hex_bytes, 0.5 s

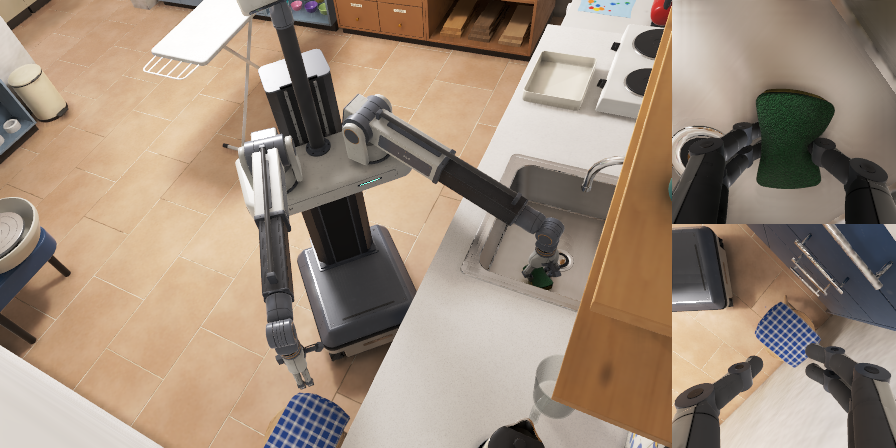R -339 1394 572, 0 100 0, 29 0 -96, 43, tips 0 -31 146, 12 30 147, -12 30 147. L 402 1573 919, 0 100 0, -97 0 -25, 31, tips 0 27 146, 12 -21 147, -12 -21 147. Camera 2336, -14 78 61, 98 17 0

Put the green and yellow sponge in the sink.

801800800800800800A6A8008008008008008008008008007FF7FF8008008008009418009218178006C381B8006B681C
